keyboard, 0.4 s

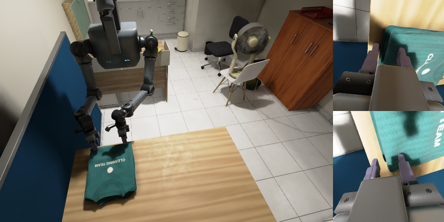R -473 975 550, 6 97 -25, 22 -26 -94, 42. L -283 975 598, 6 97 -25, 22 -26 -94, 42. Base. Camera 1838, 1 75 67, 100 -1 0

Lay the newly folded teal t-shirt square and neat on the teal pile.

R> a1 r23 w1 k2 l1 x10 L> r23 k2 l1 x5
